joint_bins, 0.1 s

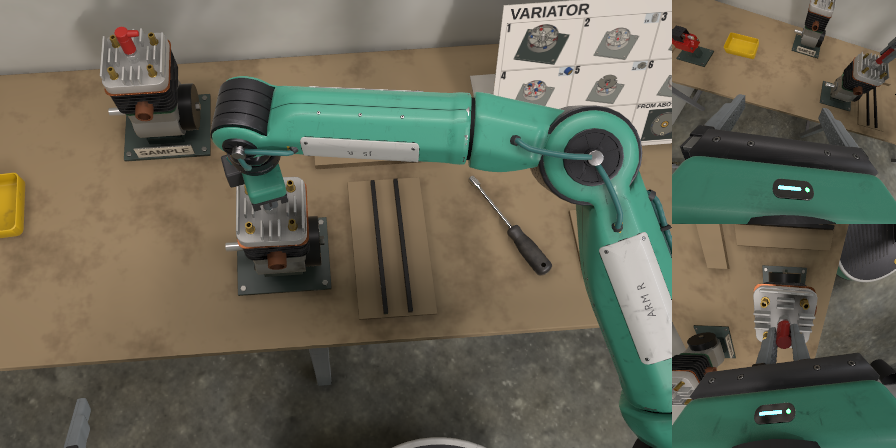R joints 118 11 -114 68 -57 86 157, 676 -34 277, -1 -1 -100, -96 29 1, 20. L joints 51 58 -6 124 -105 95 20, 545 352 363, 72 -29 -63, -38 -93 -1, 110. Torso joints 554. Base. Camera 305 87 1113, 31 -20 -93, -55 -83 -1

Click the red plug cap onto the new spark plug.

127 128 128 128 128 127 128 0 128 128 128 128 128 128 128 255 128 128 128 128
